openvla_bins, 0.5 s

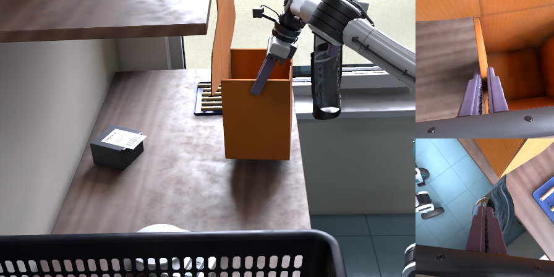R 377 -261 1847, -20 92 33, -66 -37 65, 2. L 132 -135 1646, -36 75 55, 15 -54 83, 9. Base. Camera 1045, -6 -84 -54

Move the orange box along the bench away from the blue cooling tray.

128 128 128 128 128 128 0 120 140 54 127 126 127 14 128 128 128
